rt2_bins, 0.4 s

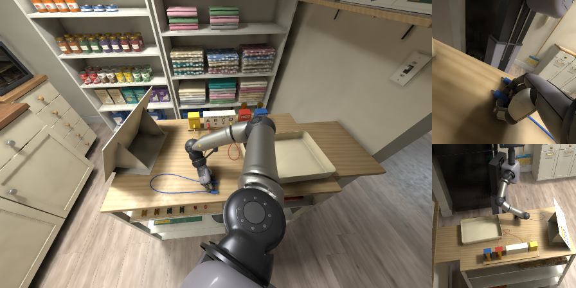R 255 -322 848, -40 -24 -88, -51 86 0, 5, tips 15 26 91, 15 50 92, 6 37 62, -9 34 55. Base. Head -58 49. Camera 91 -69 1473, 34 -56 -75, -85 -52 0

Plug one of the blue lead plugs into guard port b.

0 128 128 128 128 128 128 255 128 132 125 129 125 125 128 128 126 128 128 126 128 128 128 128 128
